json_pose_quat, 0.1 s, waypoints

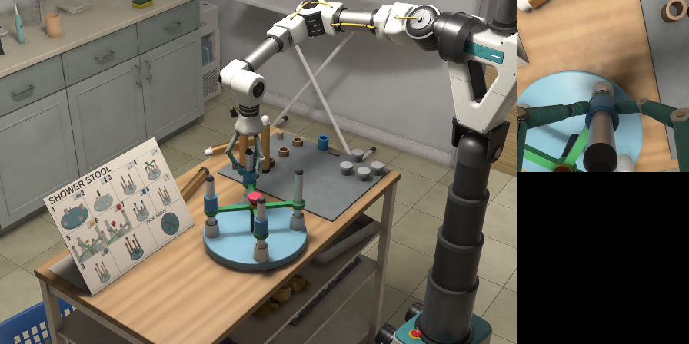R 430 -512 162, 1 1 -100, -82 58 0, 32, tips 0 -23 198, 19 11 198, -19 11 199. Base. Camera 1709 919 1383, -57 -62 -54, -74 68 0
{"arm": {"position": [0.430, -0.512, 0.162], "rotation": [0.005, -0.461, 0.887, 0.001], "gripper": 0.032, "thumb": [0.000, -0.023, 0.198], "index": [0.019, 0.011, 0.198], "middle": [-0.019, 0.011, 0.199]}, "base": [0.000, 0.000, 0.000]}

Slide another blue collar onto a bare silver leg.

{"arm": {"position": [0.429, -0.512, 0.162], "rotation": [0.001, -0.461, 0.887, 0.002], "gripper": 0.017, "thumb": [0.000, -0.006, 0.194], "index": [-0.007, -0.003, 0.188], "middle": [0.006, -0.002, 0.189]}, "base": [0.001, 0.000, 0.000]}
